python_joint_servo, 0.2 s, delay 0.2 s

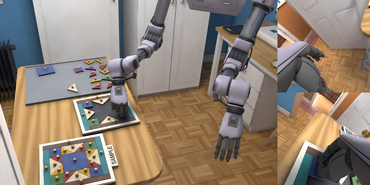R joints 2 11 95 31 -64 -33, 481 -282 33, 1 1 -100, 86 50 2, 5, tips 15 36 124, 21 58 125, 5 53 125, -11 41 60, -27 39 55. L joints 19 -12 81 -12 -64 2, 594 186 104, 0 0 -100, -100 0 0, 96, tips 15 12 123, 26 -105 124, 5 -106 125, -16 -106 122, -40 -102 103. Torso joints 716. Base. Camera 1466 193 894, -77 -31 -56, -38 92 1
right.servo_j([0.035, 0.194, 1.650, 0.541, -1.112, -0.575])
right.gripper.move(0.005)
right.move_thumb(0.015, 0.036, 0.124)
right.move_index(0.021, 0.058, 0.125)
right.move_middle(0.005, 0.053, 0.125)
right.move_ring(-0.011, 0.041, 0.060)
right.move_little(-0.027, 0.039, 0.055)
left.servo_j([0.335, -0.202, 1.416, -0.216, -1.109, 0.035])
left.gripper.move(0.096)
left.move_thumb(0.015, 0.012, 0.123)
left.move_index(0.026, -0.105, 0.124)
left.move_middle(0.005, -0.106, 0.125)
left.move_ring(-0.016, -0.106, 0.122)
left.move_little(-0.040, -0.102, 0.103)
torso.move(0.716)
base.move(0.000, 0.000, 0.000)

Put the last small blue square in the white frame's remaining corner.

right.servo_j([0.035, 0.195, 1.650, 0.542, -1.111, -0.575])
right.gripper.move(0.006)
right.move_thumb(0.015, 0.035, 0.124)
right.move_index(0.021, 0.059, 0.125)
